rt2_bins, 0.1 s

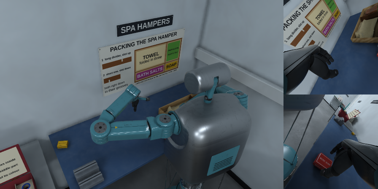R 290 18 58, 0 0 -100, 2 100 0, 44, tips 15 7 124, 15 87 125, 6 44 74. L 367 259 333, -1 0 -100, -93 36 1, 30, tips 15 -24 124, 21 -69 125, 4 -69 125. Base. Camera -571 654 1200, 72 -34 -60, -41 -91 2

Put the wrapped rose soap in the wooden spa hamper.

0 129 127 122 128 128 130 139 128 128 128 128 128 128 128 128 128 128 128 128 128 128 128 174 128 128 128 128 128 128 128 128 128 128 128 128
